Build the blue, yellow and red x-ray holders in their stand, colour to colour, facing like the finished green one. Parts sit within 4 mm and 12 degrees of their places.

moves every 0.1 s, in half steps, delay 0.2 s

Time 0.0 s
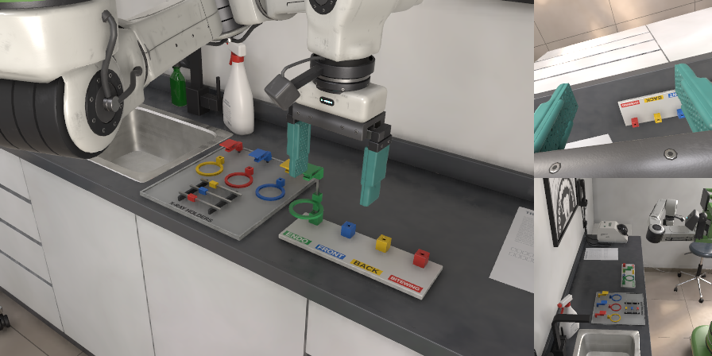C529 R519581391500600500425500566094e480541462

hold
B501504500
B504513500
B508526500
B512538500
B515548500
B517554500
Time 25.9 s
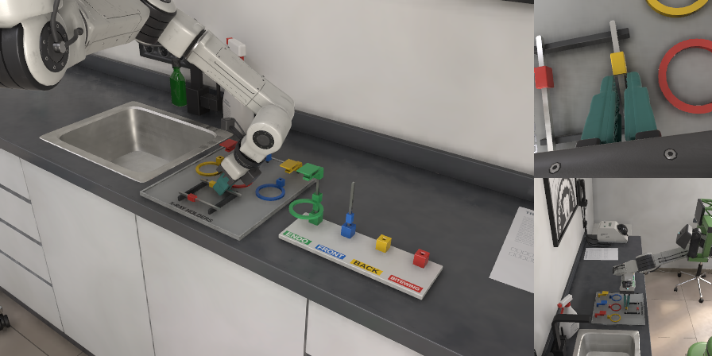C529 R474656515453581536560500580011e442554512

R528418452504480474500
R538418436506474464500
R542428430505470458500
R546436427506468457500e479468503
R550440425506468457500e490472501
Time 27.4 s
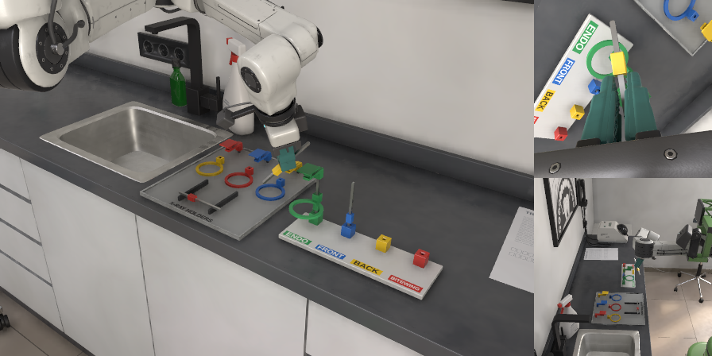C529 R514614466522589539468469590011e457539506

R599524468506468454500
R598534479506468454500e570554450
R594546493507468455500e562558447
R588554506508470458500e551560449
R578558516506474464500e537560457
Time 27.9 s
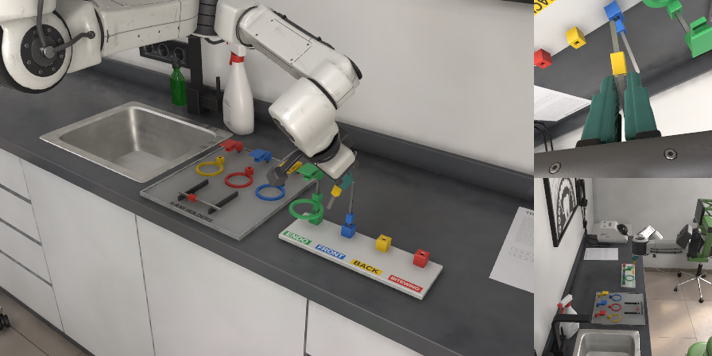C529 R540619456542573553434485574011e478553492

R566554518505482473500e525552464
R549542519502490485500e516534475
R533530516502496494500
R515516510
hold
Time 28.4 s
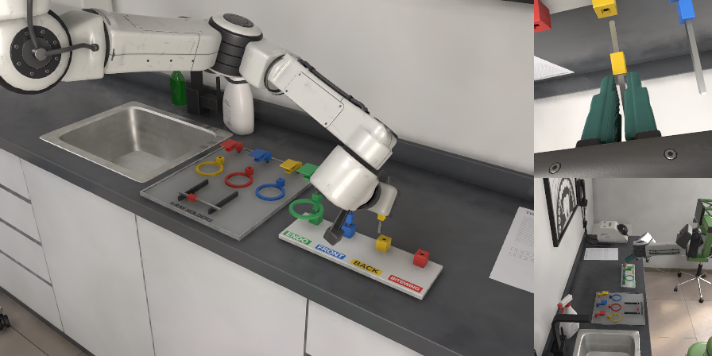C529 R557632459548559564420500560011e484564483

R499500502500500500500
hold
hold
R502502501
R502506501
R500510500
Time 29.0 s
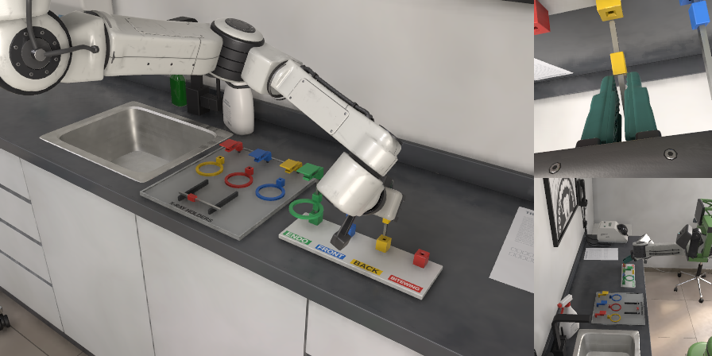C529 R558633460548559565420500560011e484565483

R500510500
R500510500
R500512500
R500512500
R500510500
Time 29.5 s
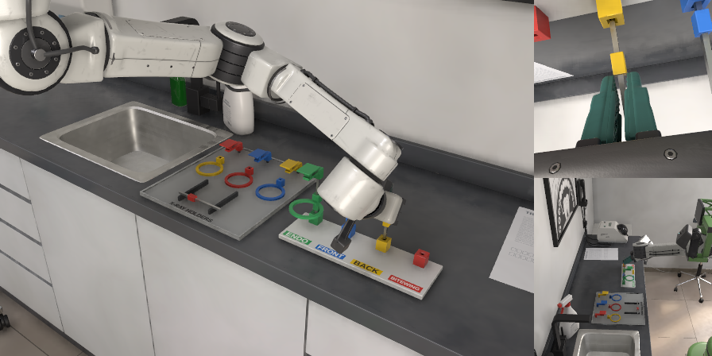C529 R559636460548559565420500560011e484567483

R498510499
R498510499
R500512500
R500512500
R500512500
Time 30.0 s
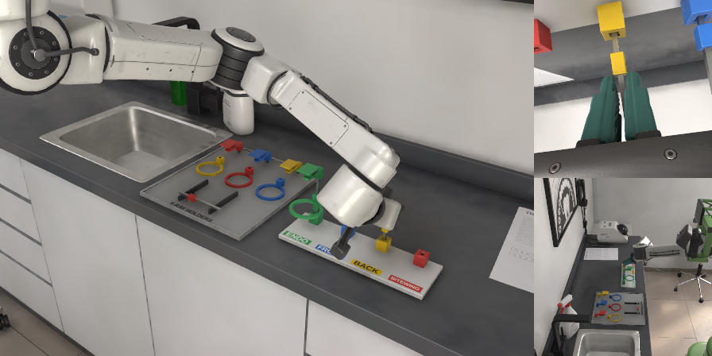C529 R559639460548559565420500560011e484569482

R500508500
hold
hold
R500500500500500500517
hold
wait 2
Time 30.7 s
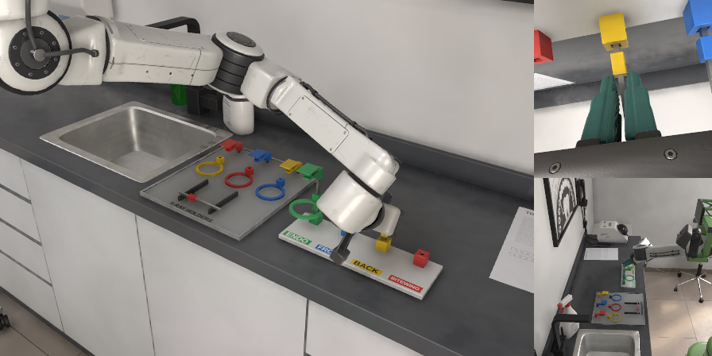C529 R559641460548559565420500560011e484570482

hold
hold
R494494494
R486484481e506488499
R469470471500504504500e505476503
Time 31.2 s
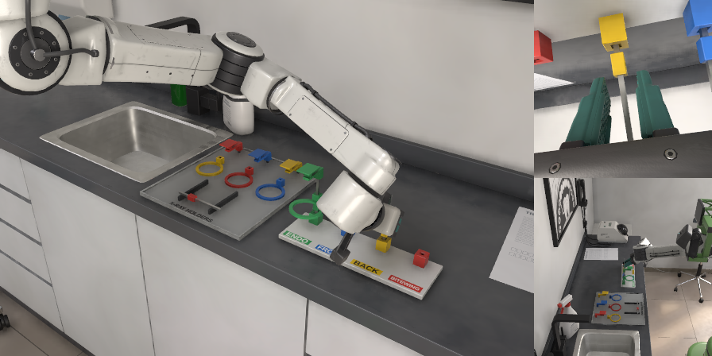C529 R559641460548559565420500560028e484570482

R446460461498512518500
R427460466496518533500
R415470481495524542500
R410480500492528547500e460454548
R409490513491528548500e453452551
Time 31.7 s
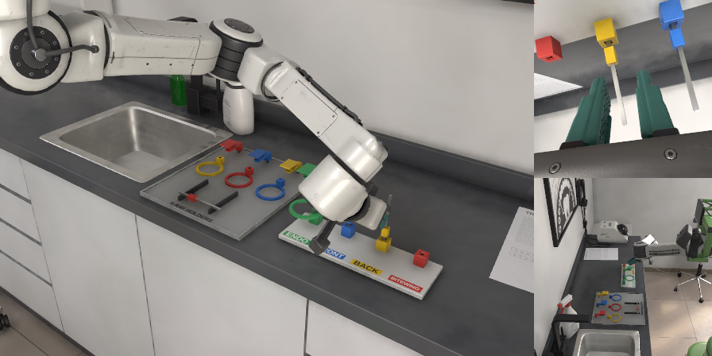C529 R546633452544568559427489568028e481562487

R411498522492528550500
R412504530492530550500
R414506535492530550500
R415510541492530550500e445466538
R418512543492530550500
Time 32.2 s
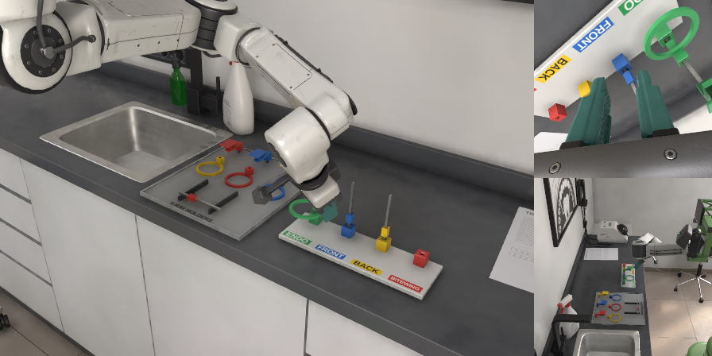C529 R523632458525586544457468585028e468552500

R421514547492528550500
R421516550492528550500
R423518551492530550500e465482518
R425518552492530550500
R426518553493528548500
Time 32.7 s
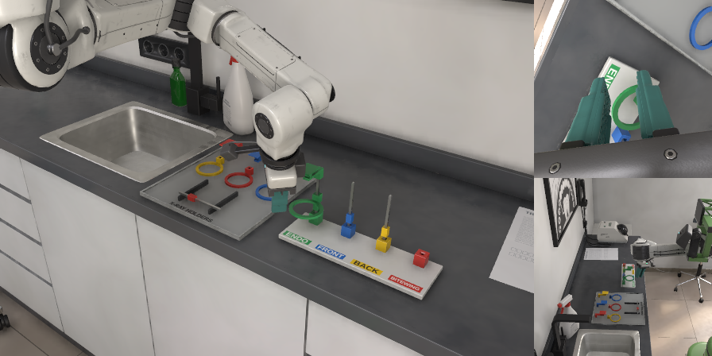C529 R501636470494593536498464593028e456546507

R428518554493528548500
R429520557492530550500e492498505
R430522558492530550500
R433522557493530548500
R434524555493528545500
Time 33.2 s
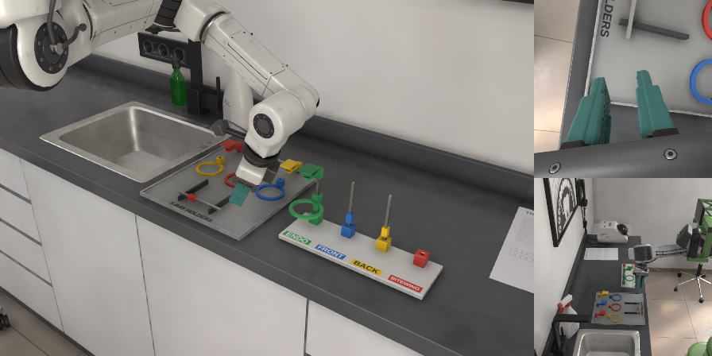C529 R482641484463586536536478590028e451545509

R437524555494524539500e501514498
R443522549497518531500e496506502
R458518537498512518500
R472512525
R488506511501502503500
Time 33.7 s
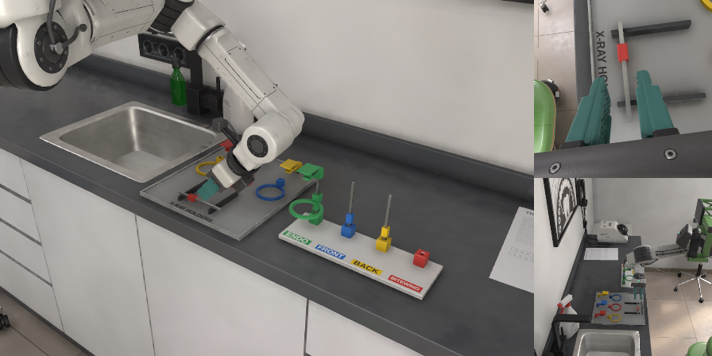C529 R467647497445572541558498582028e451548509

R496502502
R501500498500500500500
hold
R500504500
R498520499e489528502
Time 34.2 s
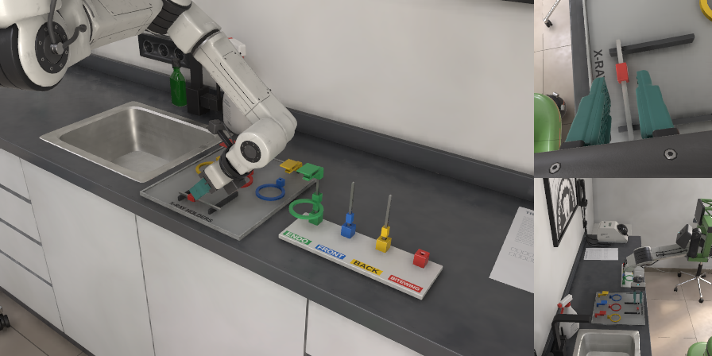C529 R464648501443571542560500580028e449549510

R497532498e485546502
R498534499
R500526500
R500514500500500500500
hold
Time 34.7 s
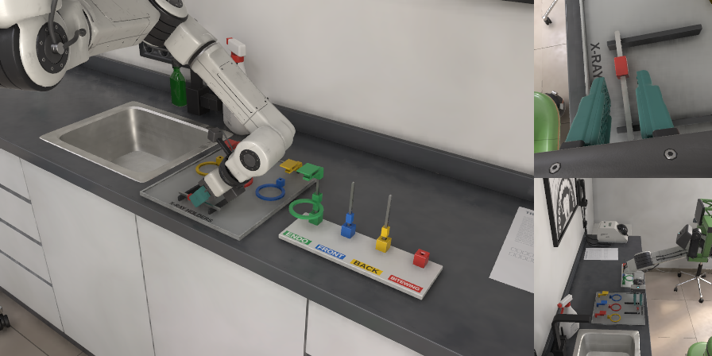C529 R463655501443571542560500580028e447557510

hold
hold
R498500499500500500472
hold
hold
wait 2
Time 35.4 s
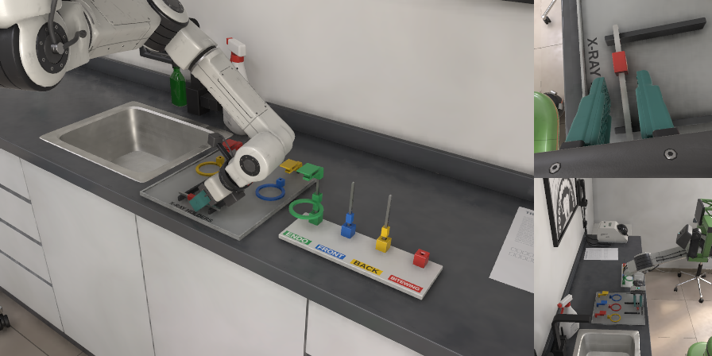C529 R463656501443571542560500580021e447557510

hold
hold
hold
R501498498
R501482498
R503462495501498498500
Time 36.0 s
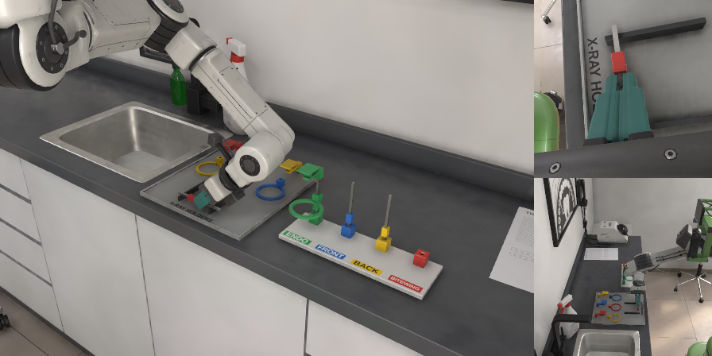C529 R463656501443571542560500580004e447557510

R513438480502492489500
R528422459503486481500
R543422440505478470500e491452506
R557432429506470461500e499464502
R568444427506468457500
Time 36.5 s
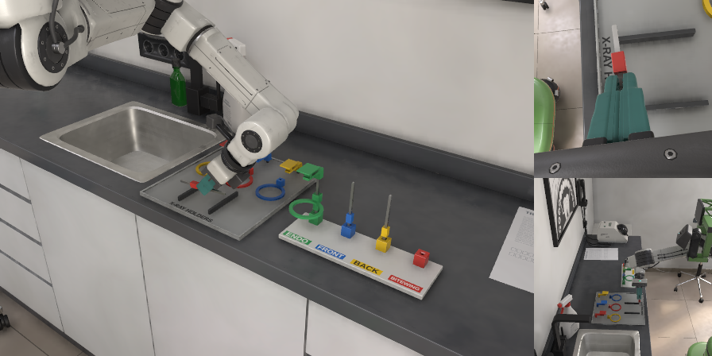C529 R469640493450577539551491585004e445547511

R577452428507468455500
R583460429506468454500
R588464432506468454500e537494486
R592470437507468455500e547492482
R597476441507468455500e554502478
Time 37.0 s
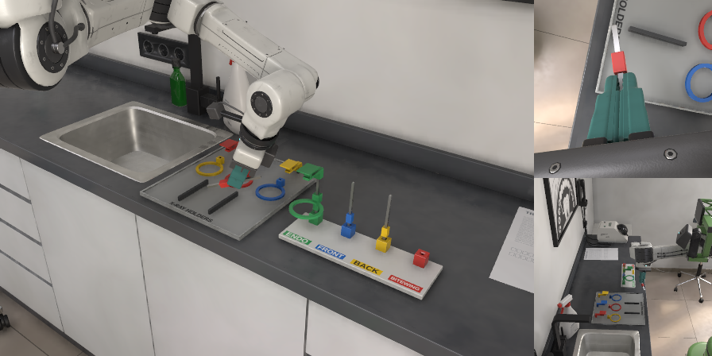C529 R489628474474591532516471594004e450544509

R602482447506466454500e557508474
R605484450506468454500e558510473
R607486454507468455500e561512467
R609492458507468455500e563512464
R611498464507468455500
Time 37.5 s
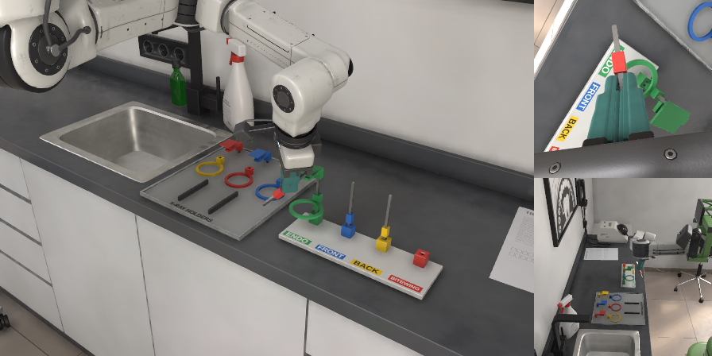C529 R516623460503594534475468591004e465545502

R612500469507468455500
R613506475507468455500e558526454
R614510480508468453500e559522448
R612516483508468453500e559526440
R611522485507470455500e554538437
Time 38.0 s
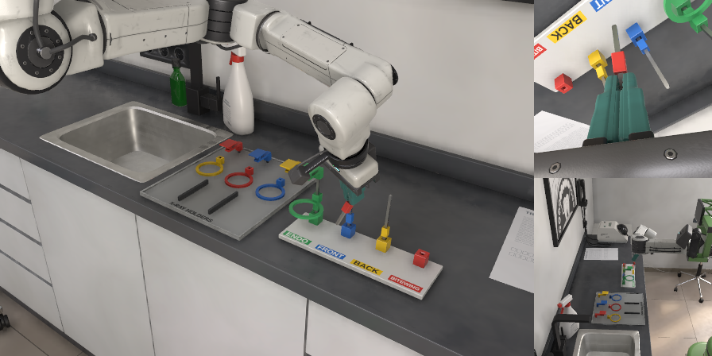C529 R546624451528585544438481576004e481551489

R604526490506474461500e547540437
R592534492506480468500e542540437
R570532494505488482500e533528448
R545526496503494492500
R523512501
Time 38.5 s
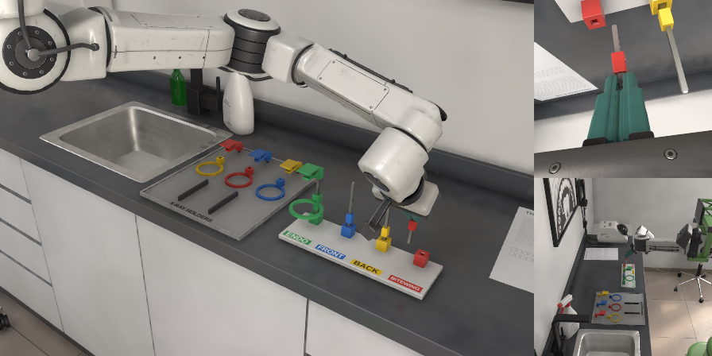C529 R571631448541572556420499561004e493560473

R506506502501500498500
hold
hold
R500500500
R502502501
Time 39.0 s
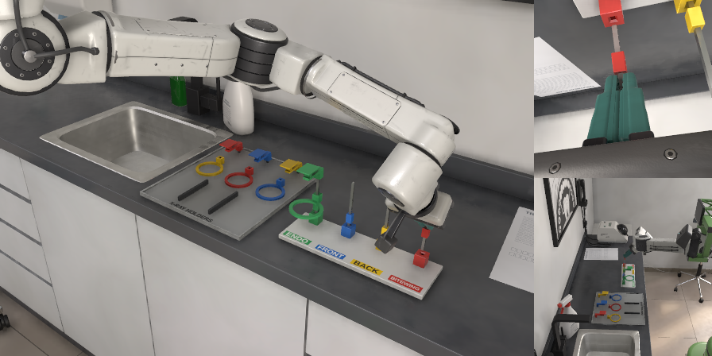C529 R574633448542571556420500560004e495562471

R502504501
R500508500
R500510500
R500510500
R500510500
R500510500
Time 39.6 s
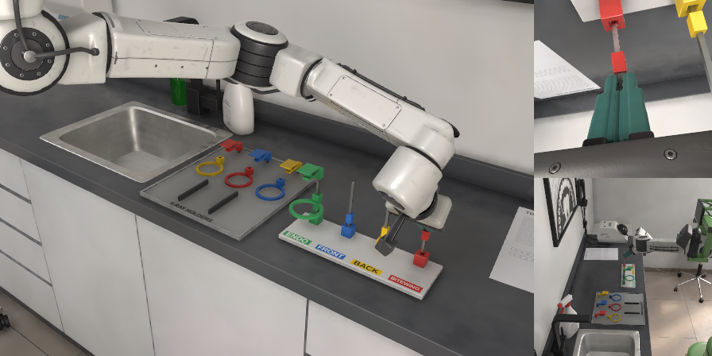C529 R574635448542571556420500560004e495563470

R500512500
R498512499
R498512499
R500510500
R500510500
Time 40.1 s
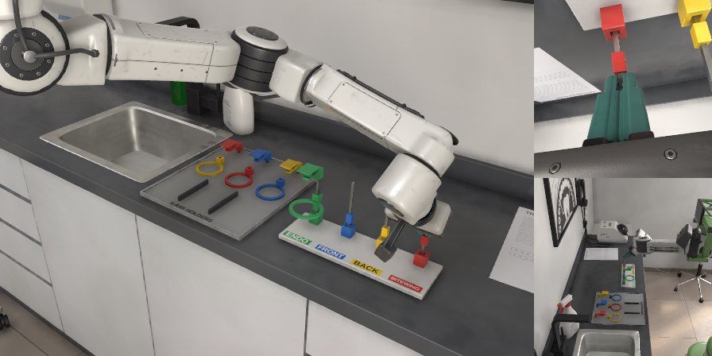C529 R574638448542571557420500560004e494565469

R500510500
R500510500
R500506500
hold
hold
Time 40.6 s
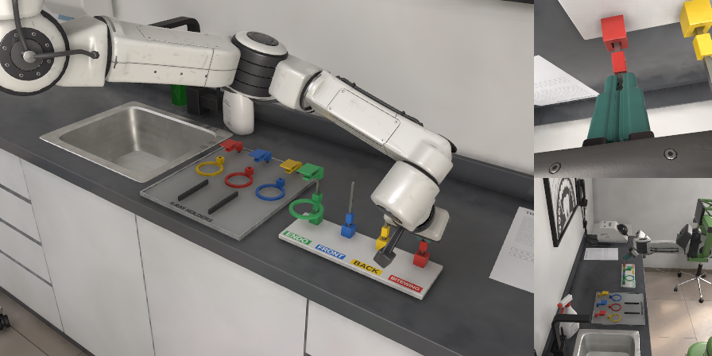C529 R574641448542571556420500560004e494567469

R500500500500500500529
hold
hold
hold
hold
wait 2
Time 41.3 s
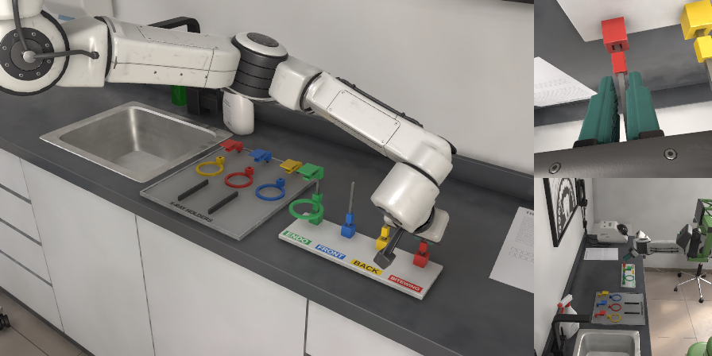C529 R574641448542571556420500560022e494567469

hold
R498496499
R494482491
R488462485e503474507
R480436480496500502500e498460518
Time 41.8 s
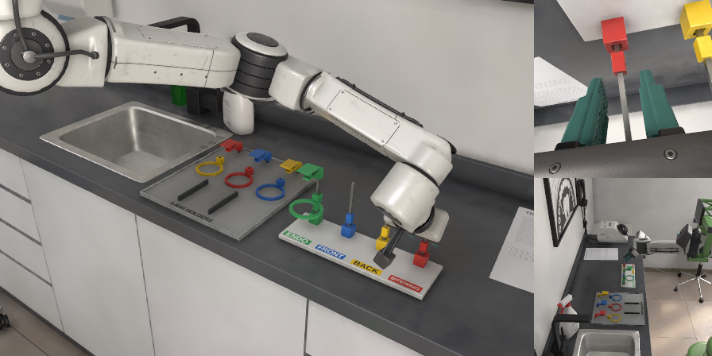C529 R573640448542571556420500560033e494566469

R471416482491500506500e493452526
R467412496489500510500e482452540
R464422515486500510500e474452548
R459442545485500512500
R453460570483500513500
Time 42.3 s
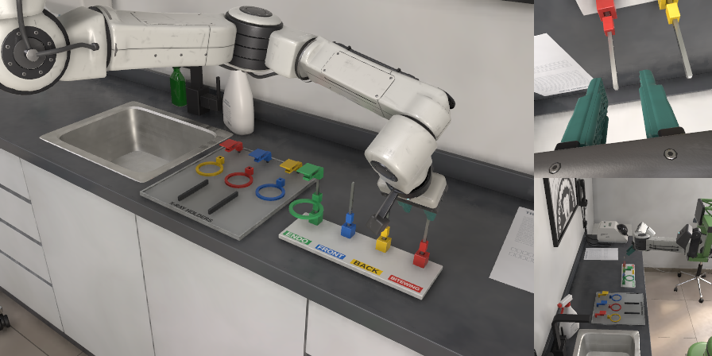C529 R566621446538577551420500560033e491555477

R449486591481500514500
R446508603480500516500e416502577
R445522610478500517500e410510571
R443530608478498517500e408520563
R441538605479498515500e413526551
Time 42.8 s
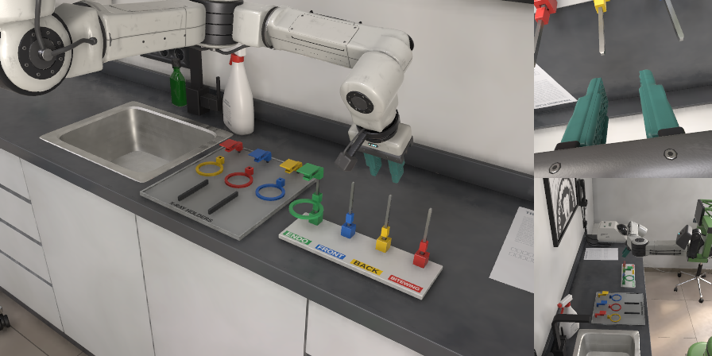C529 R553618469527589536420500561033e472553497

R439542601479500515500e417528542
R435546599478500517500e419532534
R433546595478500517500e426528527
R429548590479500515500
R426548588480500516500
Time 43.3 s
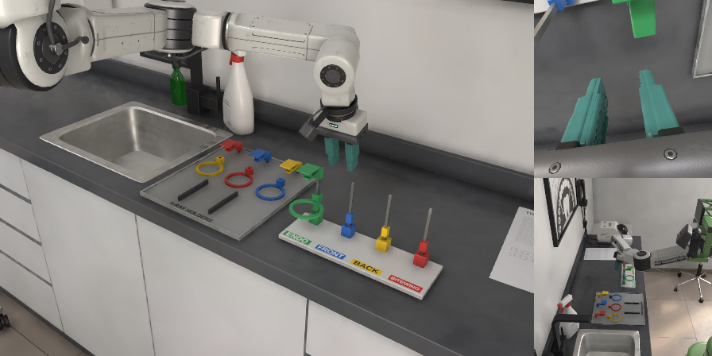C529 R537629496513598517420500560033e450561508

R422550583480500516500
R419548576481500514500e448524507
R425542566486500510500e454518506
R436534552e456514505
R451524536499500502500
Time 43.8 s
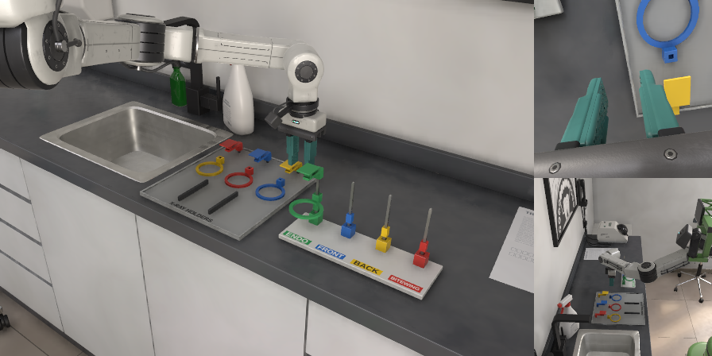C529 R517642517501600501420500560033e435568511

R466516524
R484508511
R493502503
R497498501500500500500
R500498500
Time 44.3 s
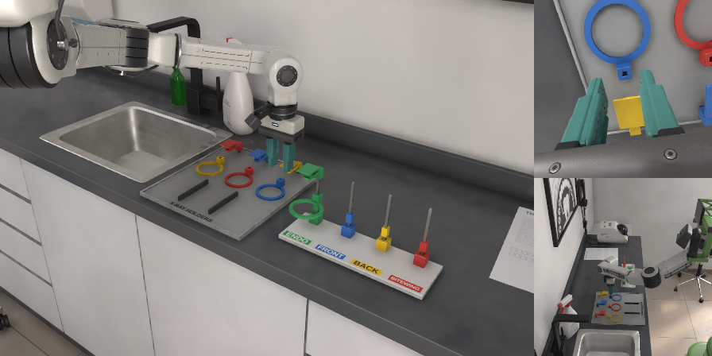C529 R509646523500600500420500560033e429570511

R502502501
R501514498
R498526499
R498538499
R501544498
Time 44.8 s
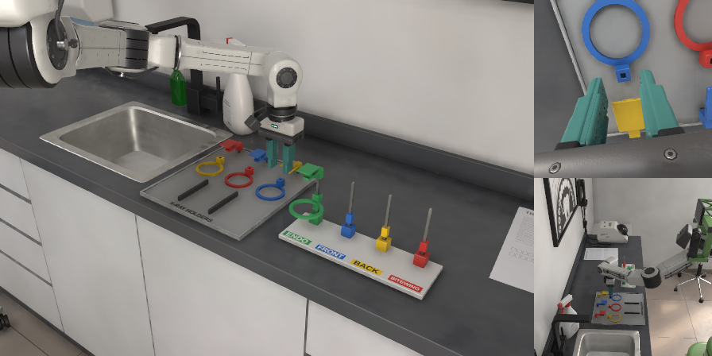C529 R509648523500600500420500560033e429571511

R501540498
R500528500
R498514499
hold
hold
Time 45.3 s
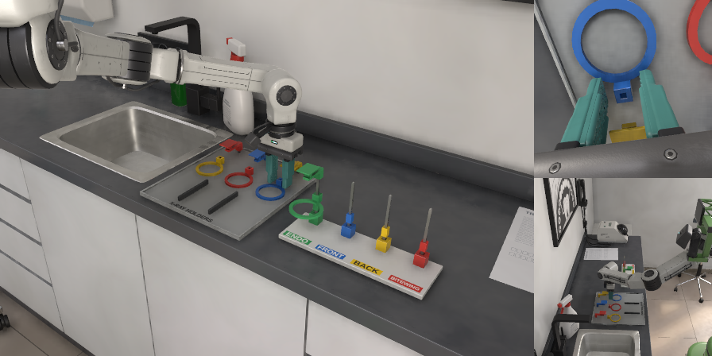C529 R509657523500600500420500560033e430577509

hold
R500498500500500500467
hold
hold
hold
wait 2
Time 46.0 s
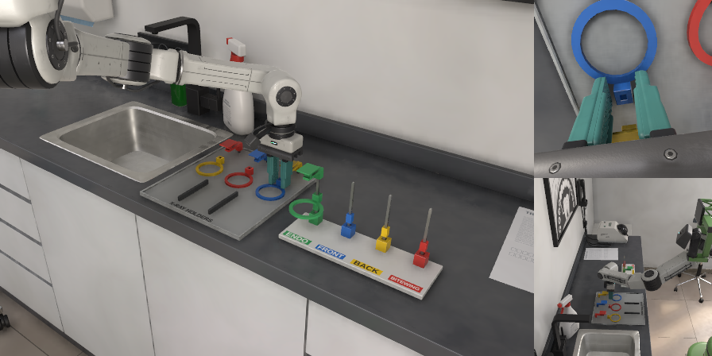C529 R509657523500600500420500560016e430577509

R500488500e504488505
R501470498
R507442493
R517414485
R533394471e520444513
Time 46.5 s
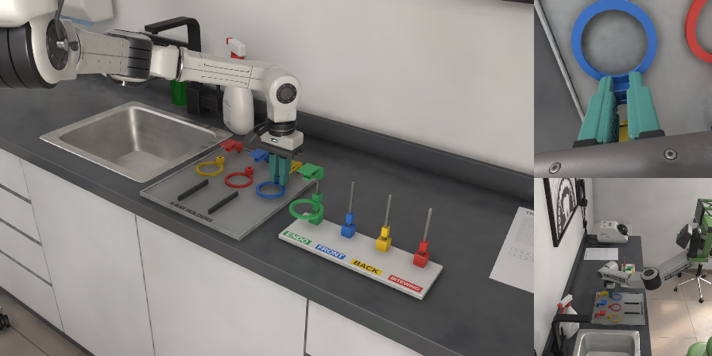C529 R509654523500600500420500560014e430575510

R545392455e537440509
R557396444e548446502
R562404435e557452496
R568414427e566458490
R573422418e575460483
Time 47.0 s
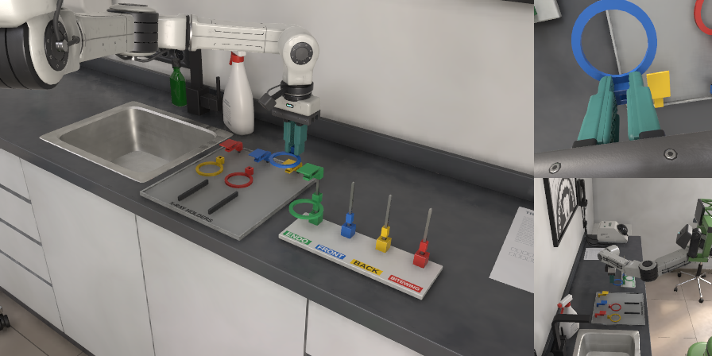C529 R520626512500600500420500560014e439559512

R573436411e579466476
R572452406e581478469
R563478405e570490468
R548504410e560506469
R526530422e541518476
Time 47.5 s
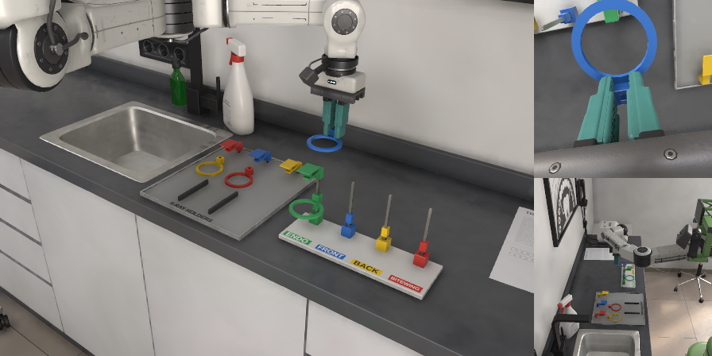C529 R537610492500600500420500560014e455552507

R508550434e522530483
R496558450e508532491
R491548469
R494528484
R497512493
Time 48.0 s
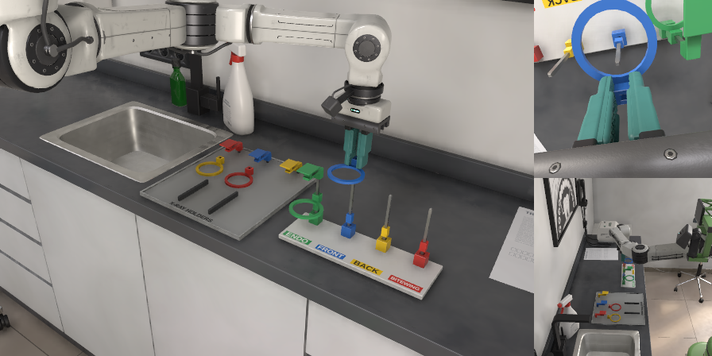C529 R543620472500600500420500560014e465558501

R498502499
hold
hold
hold
R500508500
R498520499
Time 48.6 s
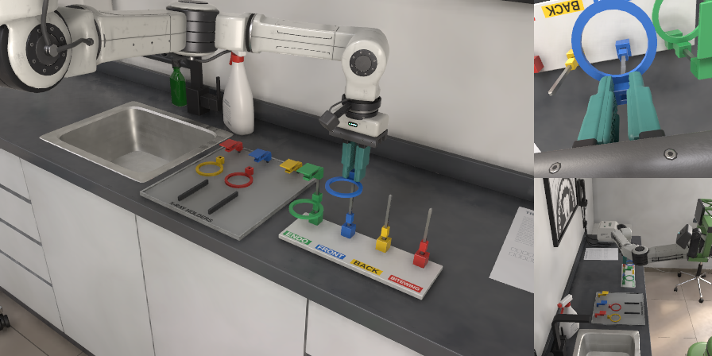C529 R542622470500600500420500560014e465559501

R498538499
R500552500
R501562498e503528492
R501566498
R500556500
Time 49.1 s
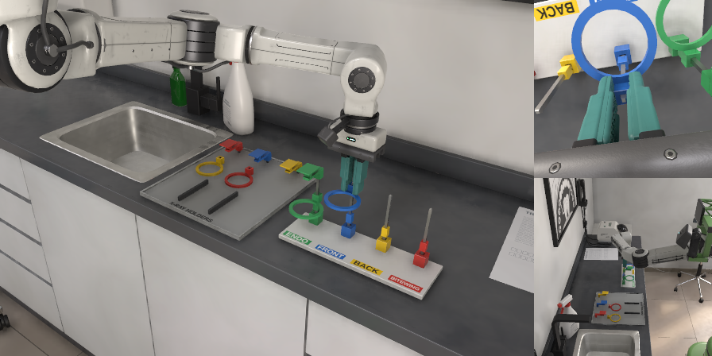C529 R542633470500600500420500560014e465565499

R498544499
R500522500
hold
hold
hold
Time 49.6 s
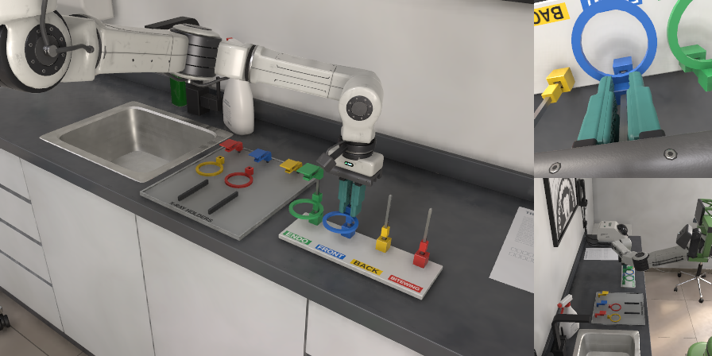C529 R542642470500600500420500560014e465570498

R500500500
hold
hold
hold
hold
hold
hold
hold
R500500500500500500519
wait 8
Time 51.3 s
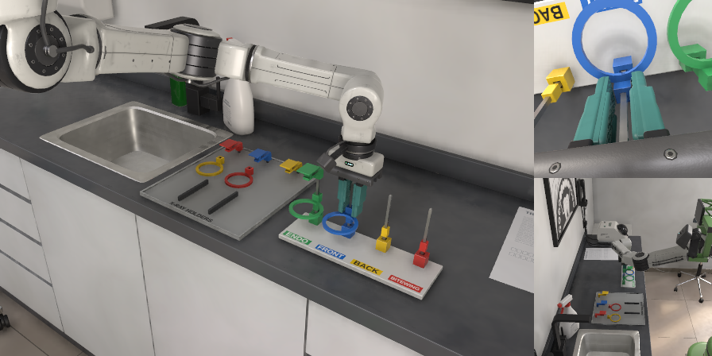C529 R542643470500600500420500560028e465570498

hold
R502496504
R511492516
R517486537
R511482561
R494480584
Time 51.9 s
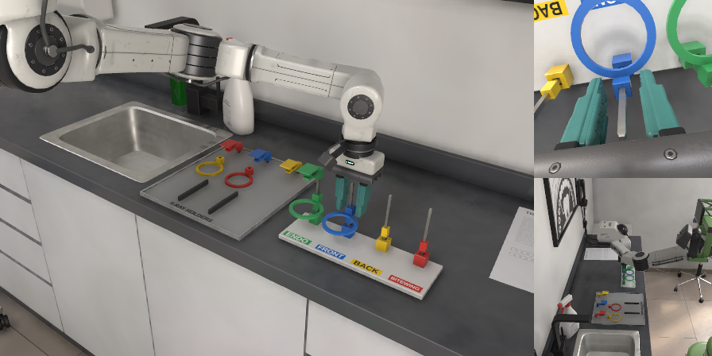C529 R544641473500600500420500560033e466569498

R465482601e451484533
R439486608e428484542
R418492607e411492543
R408498600e404496539
R401500596e403496533
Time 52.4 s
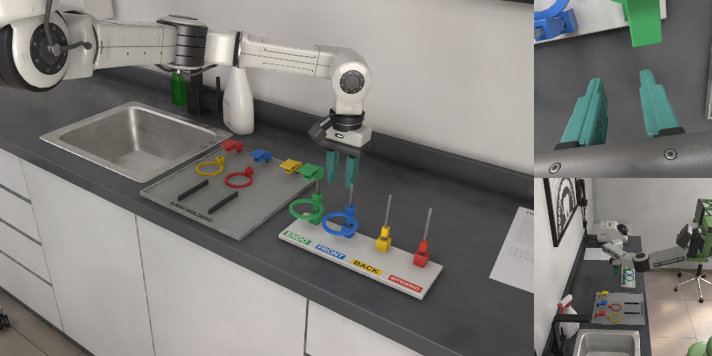C529 R536637497500600500420500560033e452566506

R397502591e400498527
R396504586e404500520
R393506584e406502514
R392508581e409500509
R390512580e411502503
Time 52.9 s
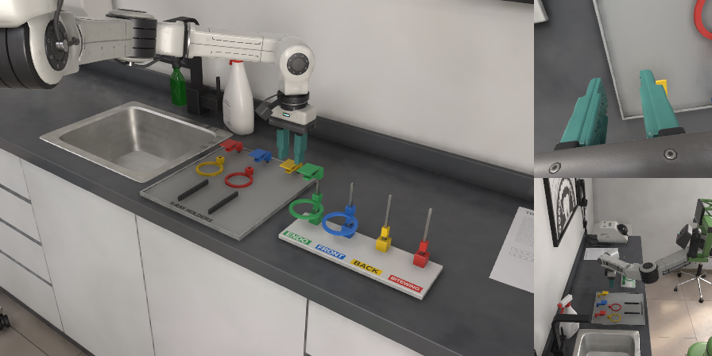C529 R510638521500600500420500560033e426566513

R392518581e418504498
R396520578e426506493
R407522569e443510492
R423522558e458508492
R444520543
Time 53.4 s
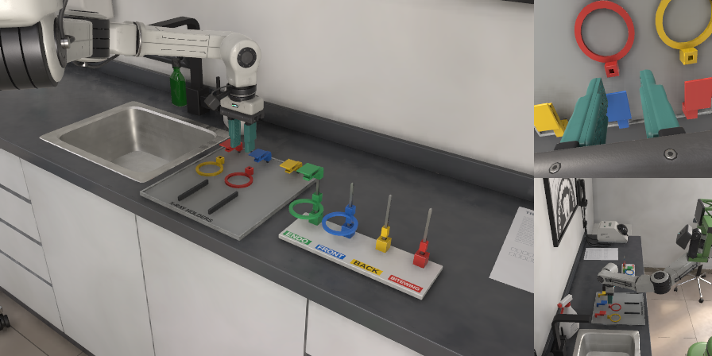C529 R482642543500600500420500560033e405567512

R466512528
R484506514
hold
hold
hold
